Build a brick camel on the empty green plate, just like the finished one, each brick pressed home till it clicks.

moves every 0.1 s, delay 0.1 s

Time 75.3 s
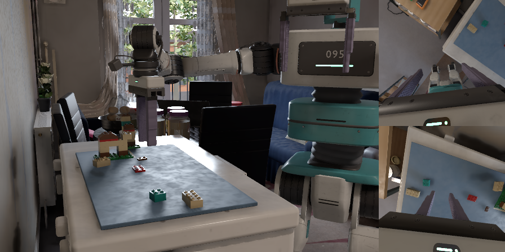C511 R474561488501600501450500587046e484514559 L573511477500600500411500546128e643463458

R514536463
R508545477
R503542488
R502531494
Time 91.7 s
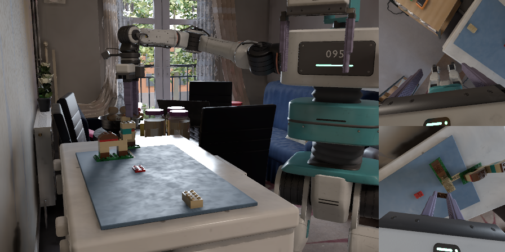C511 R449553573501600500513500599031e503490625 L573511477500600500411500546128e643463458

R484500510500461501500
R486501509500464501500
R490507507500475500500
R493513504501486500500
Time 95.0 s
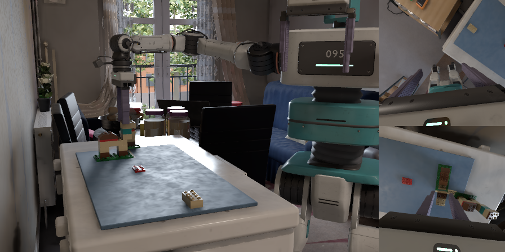C511 R442560578500600500459500591046e502491624 L573511477500600500411500546128e643463458

R507473500500500500515
R527469499e512494512
R546469499500500500530e522490520
R553471500e525490521
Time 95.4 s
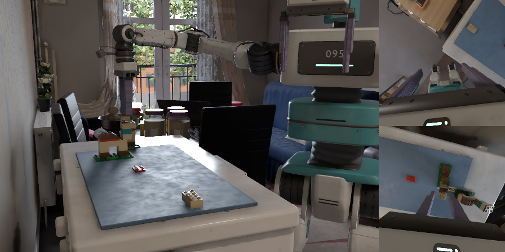C511 R450549577500600500459500591054e507488629 L572511477500600500411500546128e643463458

R551473499500500499515e524491518
R541480499
R529488499
R516494500
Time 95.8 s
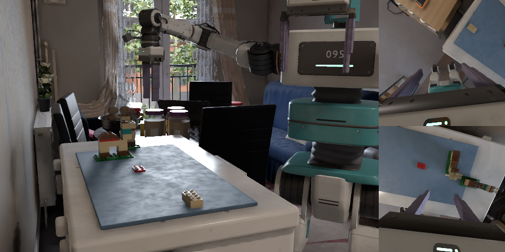C511 R469538577499600500459500591080e516485635 L573511477500600500411500546128e643464458

hold
hold
hold
hold
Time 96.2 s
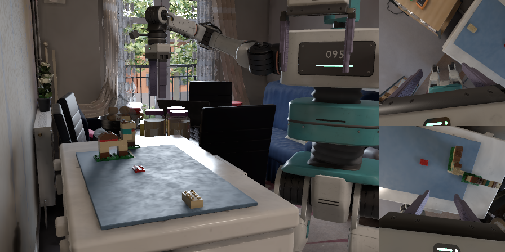C511 R472537577500600500459500591080e517485636 L573511477500600500411500546128e643464458

hold
hold
hold
hold
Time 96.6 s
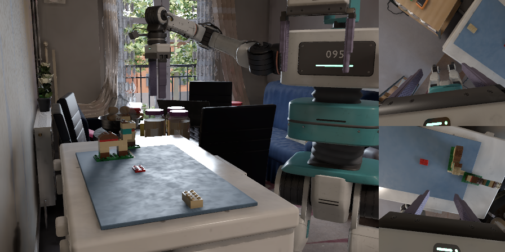C511 R472537577500600500459500591080e517485636 L573511477500600500411500546128e643464458

hold
hold
hold
hold
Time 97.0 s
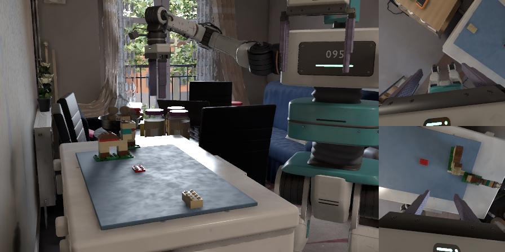C511 R472537577500600500459500591080e517485636 L573511477500600500411500546128e643464458

done
